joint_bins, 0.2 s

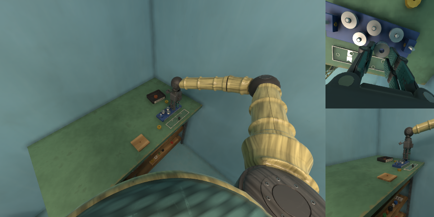R joints 80 56 78 90 84 70 13, 776 -401 82, 1 0 -100, 38 -92 0, 33. Torso joints 846. Base. Camera 124 -31 844, 63 -26 -73, -37 -93 0

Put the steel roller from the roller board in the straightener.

127 128 127 128 128 127 128 46 128 128 128 128
